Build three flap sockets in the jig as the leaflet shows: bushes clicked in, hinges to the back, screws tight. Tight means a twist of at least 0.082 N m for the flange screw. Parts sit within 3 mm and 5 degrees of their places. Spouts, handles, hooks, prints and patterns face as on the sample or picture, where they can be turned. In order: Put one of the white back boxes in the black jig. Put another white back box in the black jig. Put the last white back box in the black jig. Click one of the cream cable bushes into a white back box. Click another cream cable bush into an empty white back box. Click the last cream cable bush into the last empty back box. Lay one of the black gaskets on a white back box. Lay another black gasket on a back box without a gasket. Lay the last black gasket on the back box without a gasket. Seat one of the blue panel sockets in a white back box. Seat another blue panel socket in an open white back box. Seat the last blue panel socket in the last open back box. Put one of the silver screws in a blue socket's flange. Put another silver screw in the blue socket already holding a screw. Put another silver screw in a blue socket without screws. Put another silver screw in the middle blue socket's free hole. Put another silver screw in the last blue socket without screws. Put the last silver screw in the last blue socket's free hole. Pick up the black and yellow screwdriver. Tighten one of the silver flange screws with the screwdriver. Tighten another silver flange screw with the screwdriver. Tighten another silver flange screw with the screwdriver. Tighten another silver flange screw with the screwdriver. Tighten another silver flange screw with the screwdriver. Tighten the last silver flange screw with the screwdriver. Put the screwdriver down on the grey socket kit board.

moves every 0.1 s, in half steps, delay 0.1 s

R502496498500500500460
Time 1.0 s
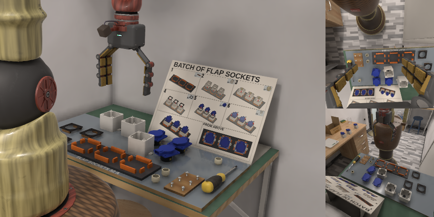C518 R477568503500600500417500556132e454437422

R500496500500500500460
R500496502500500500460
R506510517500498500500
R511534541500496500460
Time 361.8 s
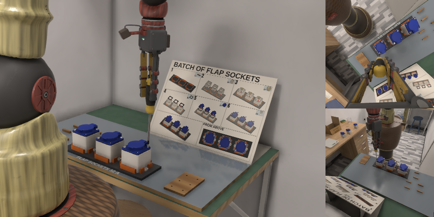C518 R494572517500600500469501595030e462444436

R501502494500614500500
R501502494500614500500
R501502494500616500500
R499502494500616500500
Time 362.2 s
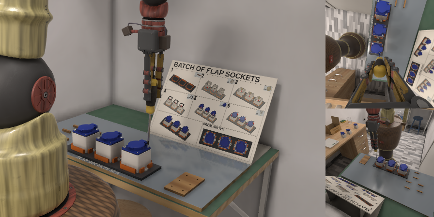C518 R494572516500600500547500588030e463444436

R499502494500608500500
R499502494500570500500
R499500494500530500500
R499500496
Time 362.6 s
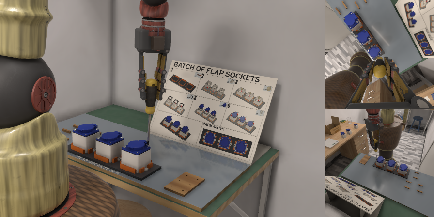C518 R494572516500600500593500537030e462444435

hold
R499500496500498500500
R499498496
R499492496
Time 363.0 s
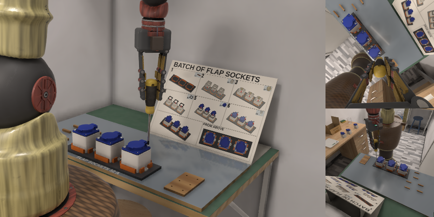C518 R494572516500600500594500534030e462444435

R499488496500474500500
R502488498500432500500
R502492498500400500500
R502496498500388500500
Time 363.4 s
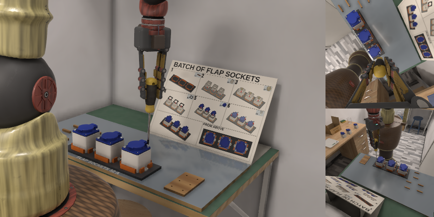C518 R494571516500600500585500553030e462444434

R500496498500386500500
R500496500500384500500
R500496500500384500500
R500496498500386500500
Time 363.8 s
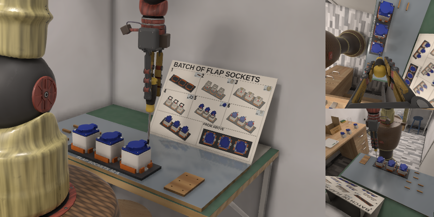C518 R494571516500600500522500598030e462444435

R500496498500386500500
R500496498500386500500
R500498498500384500500
R499498496500384500500
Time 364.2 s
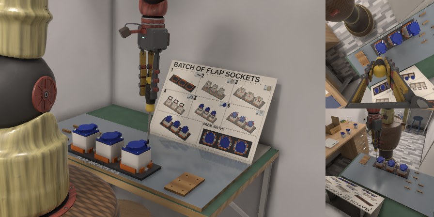C518 R494571517500600500445500583030e462444435

R499496496500384500500
R497494496500386500500
R497496496500386500500
R499498496500386500500
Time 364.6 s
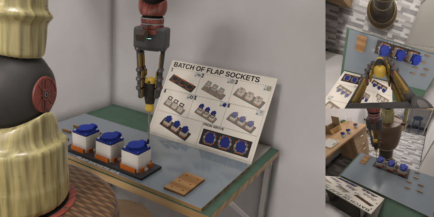C518 R494571517500600500402500517030e462444435

R501498496500384500500
R501496494500384500500
R499496494500384500500
R499496494500386500500
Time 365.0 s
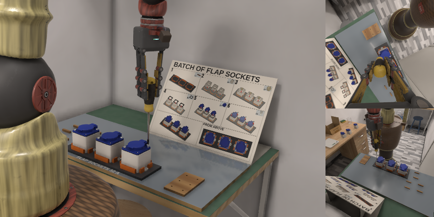C518 R493571516500600500420500441030e462444435

R499496496500386500500
R501496496500384500500
R501496496500384500500
R503496495500386500500
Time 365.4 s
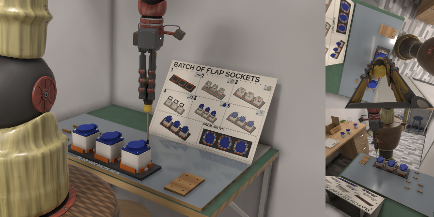C518 R493571516500600500487500401030e462444434

R501500496500410500500
R501506496500452500500
R499508496500510500500
R499504496500566500500
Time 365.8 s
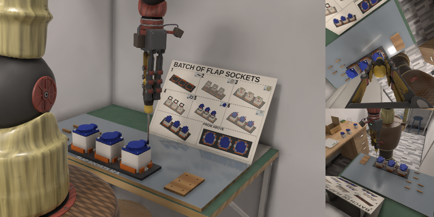C518 R493572516500600500546500411030e462444435

R500502498500602500500
R500502498500614500500
R500502498500616500500
R502502498500616500500
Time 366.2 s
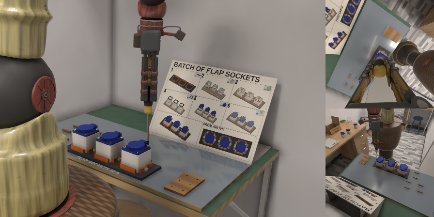C518 R493572516500600500490500400030e462444435

R502502498500618502500
R502502498500618502500
R502502498500618500500
R500502498500618500500
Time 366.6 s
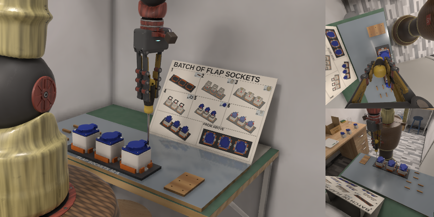C518 R493572516500600500421500438030e462444435

R502502498500618500500
R502502498500616500500
R503502495500616502500
R503502495500618502500
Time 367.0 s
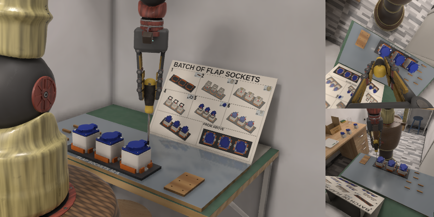C518 R494573517501600500401501514030e462444436

R501502496500618500500
R501502496500618500500
R501502496500616500500
R501502494500616500500
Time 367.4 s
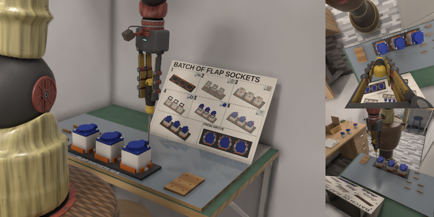C518 R494573517500600500442500582030e462444436

R501502494500618500500
R501502494502618500500
R501502494500618500500
R499502494500618500500
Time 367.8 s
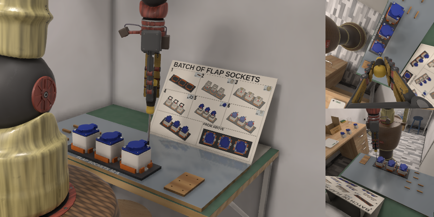C518 R494573516500600500519500598030e462444436

R499502494500618500500
R499502494500616500500
R499502494500592500500
R499502496500550500500
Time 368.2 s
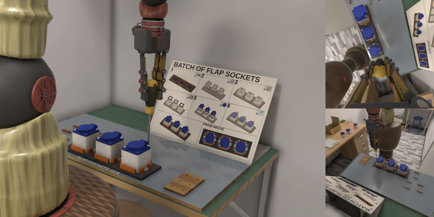C518 R494573516500600500584500554030e462444435

hold
hold
hold
R501502496500492500500
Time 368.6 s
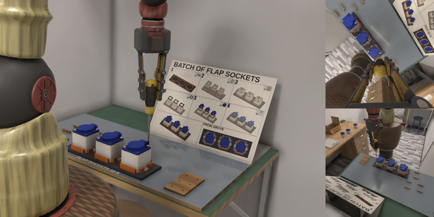C518 R494573516500600500594500535030e462444435

R501500496500484500500
R501494496
R499490496500490500500
R500488498500458500500
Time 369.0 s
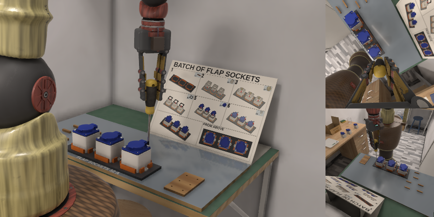C518 R494573516500600500591500542030e462444435

R502490498500416500500
R502494498500392500500
R502496498500388500500
R500496500500388502500
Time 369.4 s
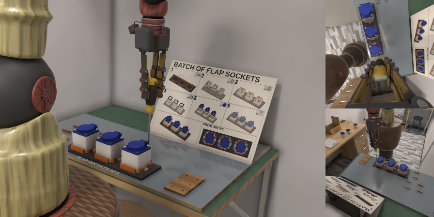C518 R494572516500600500561500579030e462444435

R500496500500386502500
R500496498500386500500
R500496498500386500500
R497496496500388500500
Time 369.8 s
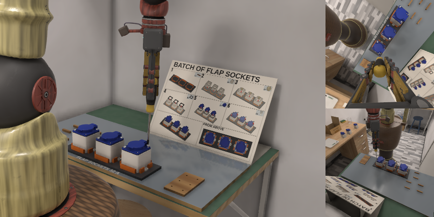C518 R494572516500600500486500599030e462444435

R500498498500388500500
R500498498500386500500
R500496498500386500500
R499496496500386500500
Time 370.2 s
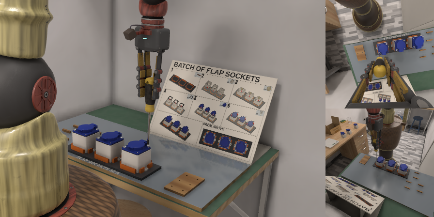C518 R494572517500600500420500560030e462444435

R499496496500386500500
R499496494500386500500
R499496496500388500500
R499496496500388500500
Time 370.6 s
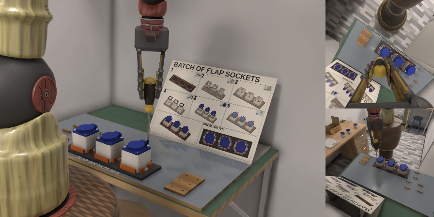C518 R493572516500600500401500484030e462444435

R499496496500386500500
R499496494500386502500
R501496494500386502500
R501496494500386500500
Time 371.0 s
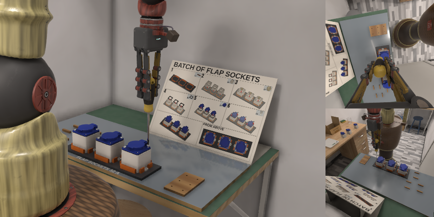C518 R493572516500600500442500418030e462444435

R501496496500386500500
R501496496500388500500
R501498496500394500500
R501504496502430500500
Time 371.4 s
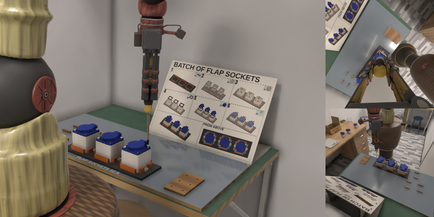C518 R493572516500600499518499402030e462444435

R501508496502478500500
R502506498500540500500
R500502498500588500500
R500502498500612500500
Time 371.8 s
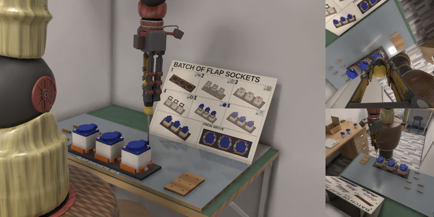C518 R493573516500600500538500407030e462444435

R500502498500616500500
R500502498500616500500
R500502498500618500500
R502502498500618500500
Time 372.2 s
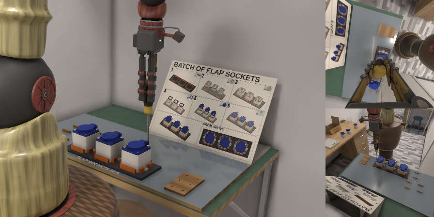C518 R493573516500600500461500408030e462444435

R502502498500618502500
R502502498500618502500
R502502498500618500500
R502502498500616500500
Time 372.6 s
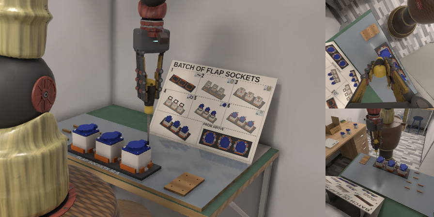C518 R493573516500600500406500465030e462444435

R502502498500616500500
R501502496500618502500
R503502495500618502500
R501502496500618500500
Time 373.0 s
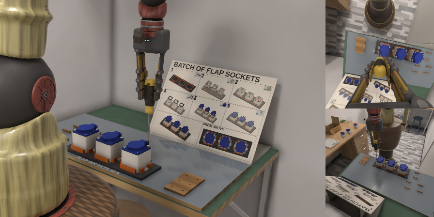C518 R494573517500600500410500543030e462445436

R501502496500618500500
R501502496500618500500
R501502494502616502500
R501502494502616500500
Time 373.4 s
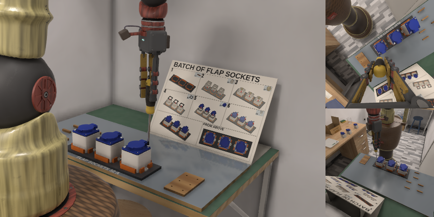C518 R494573517500600500469500595030e462445436

R501502494500618500500
R499502496500618500500
R499502496500618500500
R499502494500616500500
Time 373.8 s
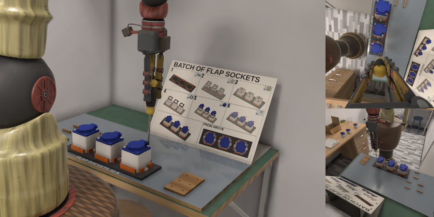C518 R494573516500600500548500588030e463445436

R499502494502610500500
R499502494502572500500
R499502496500532500500
hold
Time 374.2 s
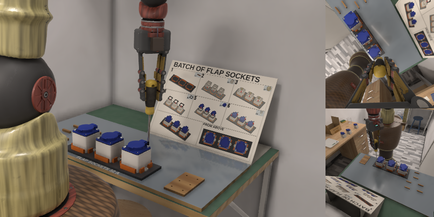C518 R494573516501600500593499537030e462444435

hold
hold
R501494496
R501490496500494500500
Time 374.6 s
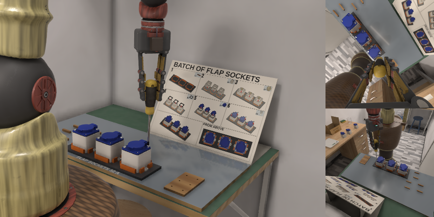C518 R494573516500600500594500534030e462444435

R502488498500456500500
R500490498500414500500
R500494498500390502500
R500496498500386502500
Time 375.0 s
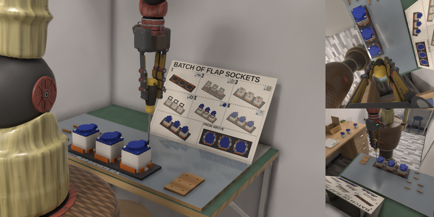C518 R494572516500600500574500568030e462444435

R502498498500384500500
R502496498500384500500
R500496498500386500500
R500496500500386500500
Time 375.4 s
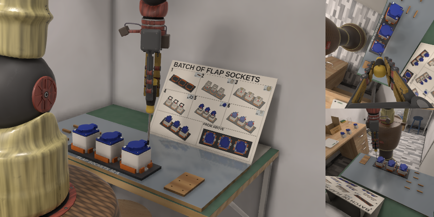C518 R494572516500600500502500600030e462444435

R500496498500384500500
R500496498500384500500
R500496498500386500500
R497496496500386500500
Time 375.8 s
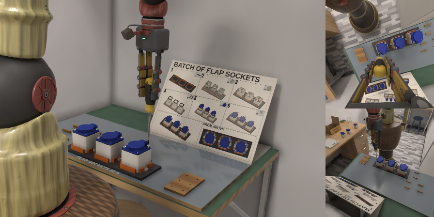C518 R494572517500600500429500570030e462444435

R497496496500384500500
R499496496500384500500
R499498496500386500500
R499498496500386500500
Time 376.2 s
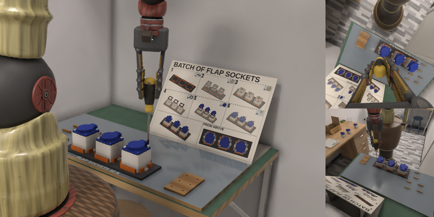C518 R493572516500600500400500497030e462444435

R499496496500384500500
R499494496500384500500
R501496494500386500500
R501496494500386500500
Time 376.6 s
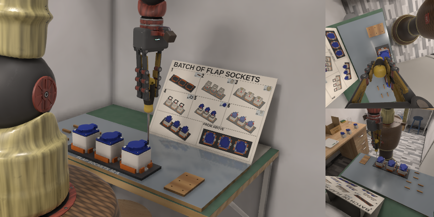C518 R493572516500600500433500426030e462444435

R501496494500384500500
R501496496500384500500
R501498496500384500500
R501498496500392500500
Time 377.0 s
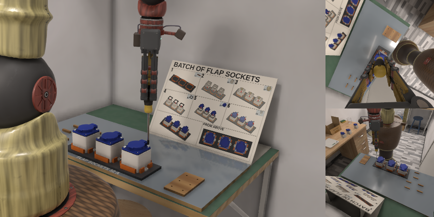C518 R493572516500600500508500400030e462444435

R501502496500430500500
R501506496500480500500
R500506498500540500500
R500504498500586500500
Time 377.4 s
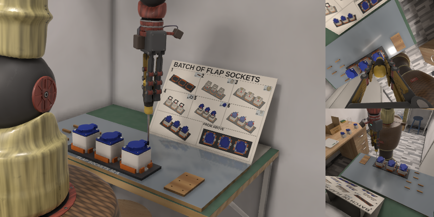C518 R493573516500600500543500410030e462444435

R500502498500610500500
R500502498500616502500
R500502498500618502500
R500502498500618500500
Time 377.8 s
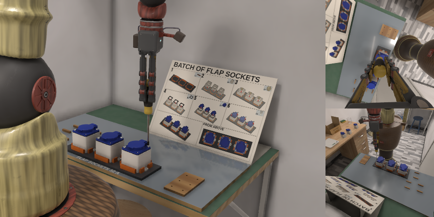C518 R493573516500600500470500404030e462444435

R500502498500616500500
R502502498500616500500
R502502498500616502500
R502502498500618502500
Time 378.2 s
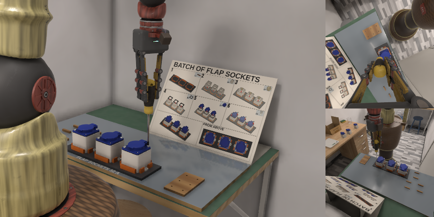C518 R493573516501600500411500455030e462444436

R502502498500618500500
R501502496500616500500
R501502496500616500500
R503502495502618500500
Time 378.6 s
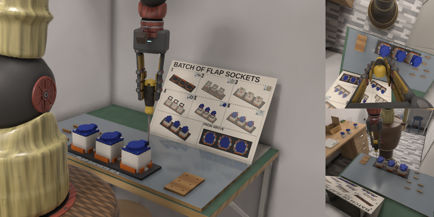C518 R494573517500600500406501534030e462445436

R503502495500618502500
R503502495500616502500
R501502494500616500500
R499502494500616500500
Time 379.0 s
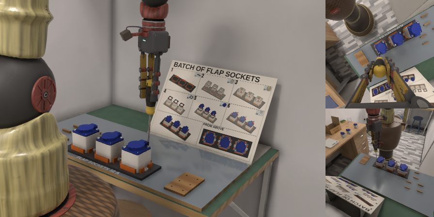C518 R494573517500600500459500591030e463445436

R499502494500618500500
R501502494500618500500
R501502494500618500500
R499502494500616500500
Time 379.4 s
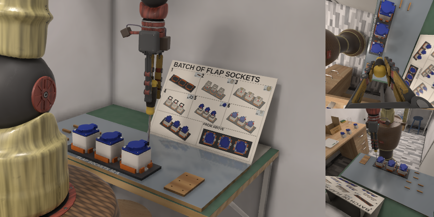C518 R494573516500600500539500592030e463445436

R499502494500616500500
R499502494500610500500
R499502494500572500500
R499502496500530500500
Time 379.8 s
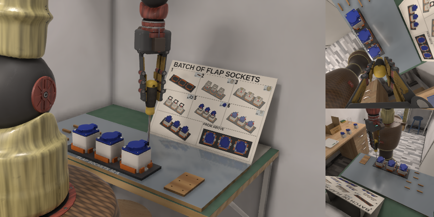C518 R494573516500600500592500540030e463445436

hold
hold
R499494496
R499490496500494500500
R499488496500456500500
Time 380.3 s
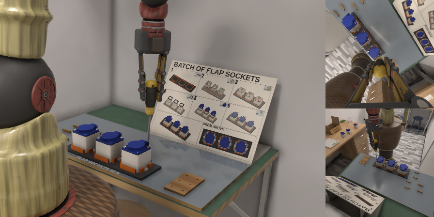C518 R494573516500600500594500535030e462444436

R502490498500414500500
R502494498500390500500
R502496498500386500500
R500498498500386502500
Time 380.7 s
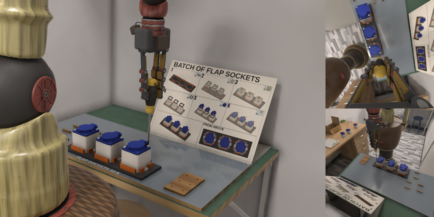C518 R494572516500600500566500575030e462444435

R500496500500386502500
R500496500500384500500
R500496498500384500500
R497496496500384500500
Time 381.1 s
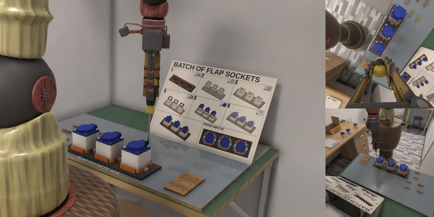C518 R494572516500600500492500600030e462444435

R500496498500386500500
R500496498500386500500
R500496498500386500500
R499496496500384500500
